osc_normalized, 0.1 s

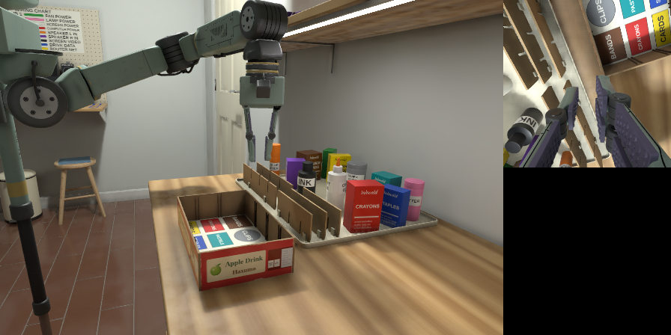R 686 -221 943, 0 0 -100, -96 27 0, 19. Base. Camera 495 -831 1082, 26 93 -26, 96 -27 2

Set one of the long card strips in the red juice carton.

[0.035, 0.121, -0.052, -0.005, 0.003, 0.084, 0.69, 0.000, 0.000, 0.000]
